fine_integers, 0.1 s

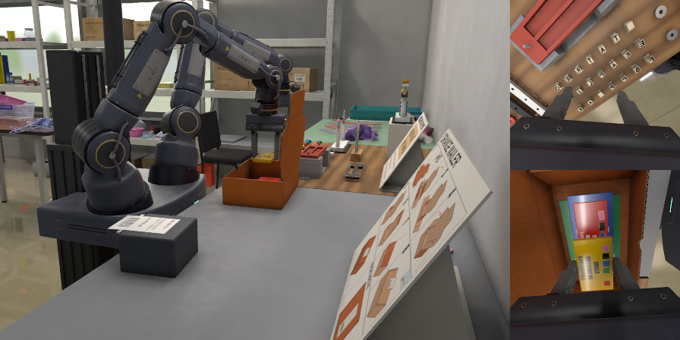R 363 147 937, 0 0 -100, -100 -5 0, 54. L 311 505 972, 0 0 -100, -71 -71 0, 70. Base. Camera 720 -1048 1195, -30 92 -24, 95 31 1
36289,14696,93677,22717,-21625,22,5371,31113,50483,97166,-28992,11993,4,7013,0,0,0

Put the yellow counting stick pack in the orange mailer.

36210,17719,90497,22762,-21660,-13,4387,31130,50458,97174,-28999,11998,4,7013,-14,-3,0
